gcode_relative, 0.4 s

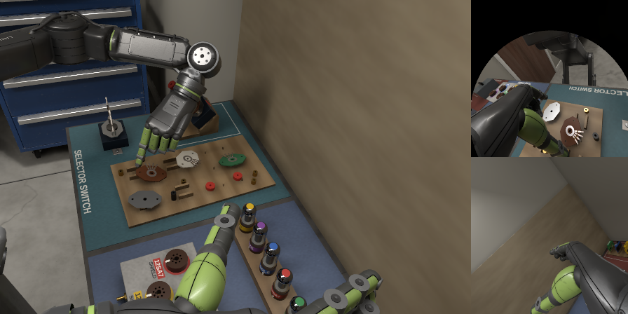R 448 -293 436, 82 55 -14, 57 -82 6, 96, tips 15 -12 123, 21 106 124, 4 106 125, -13 107 122, -28 104 102. L 435 202 109, -24 6 -97, 70 70 -13, 71, tips 15 12 123, 15 -104 124, 6 -44 74, -10 -40 66, -21 -39 60. Base. Camera 328 -418 684, 32 65 -69, 92 -37 9

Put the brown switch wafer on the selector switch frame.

T2 G91 G1 X2.3 Y12.9 Z0.8 A-2.9 B-0.9 C-7.4 S71.0
